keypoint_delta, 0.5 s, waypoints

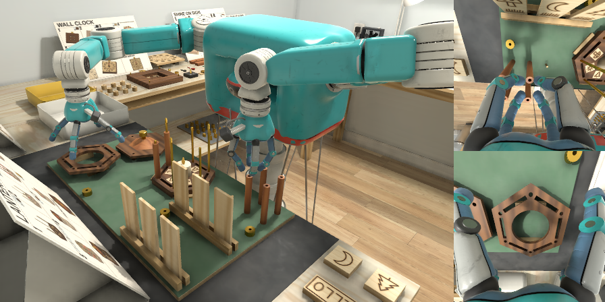R -369 439 837, 1 100 1, -100 0 2, 126, tips 0 -94 109, 94 0 110, 0 94 110, -94 0 110. L 62 387 645, 0 100 0, -100 0 -7, 24, tips 0 19 124, 19 0 123, 0 -19 123, -18 0 123. Base. Camera 524, 1 48 88, 100 -2 0

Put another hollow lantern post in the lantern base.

R500500500t500500500i500500500m500500500r500500500 L497533499500501499500501499i500500500m500500500r499500500 B500500500
